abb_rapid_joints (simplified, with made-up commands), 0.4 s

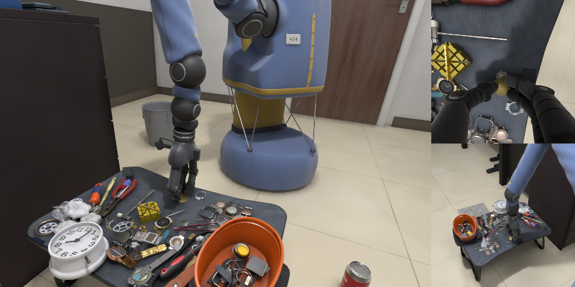R joints -42 130 -15 119 -26 0 -9, 479 -633 280, -3 -7 -100, -77 64 -2, 14, tips 0 -21 177, 15 12 178, -15 18 178. Torso joints 190. Camera 1090 -769 717, -85 34 -40, 36 93 3
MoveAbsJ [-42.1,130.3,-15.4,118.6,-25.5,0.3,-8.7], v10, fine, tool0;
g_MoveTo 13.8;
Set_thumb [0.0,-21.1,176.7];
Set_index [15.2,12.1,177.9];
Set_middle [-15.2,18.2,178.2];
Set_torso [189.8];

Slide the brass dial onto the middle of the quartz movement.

MoveAbsJ [-39.1,129.1,-17.4,118.9,-24.4,1.5,-10.4], v30, fine, tool0;
g_MoveTo 0.0;
Set_thumb [0.0,-16.5,175.1];
Set_index [15.2,8.7,176.6];
Set_middle [-15.2,15.4,177.3];
